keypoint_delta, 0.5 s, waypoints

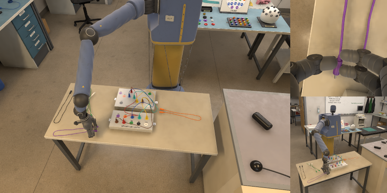R -374 1219 696, 11 99 1, -12 0 99, 3, tips 0 -14 158, 15 11 159, -15 12 160. Base. Camera 1249, 0 77 64, 100 0 0

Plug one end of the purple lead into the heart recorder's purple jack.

R501494500498499505499499496t500516490i500488494m500485492 B500500500
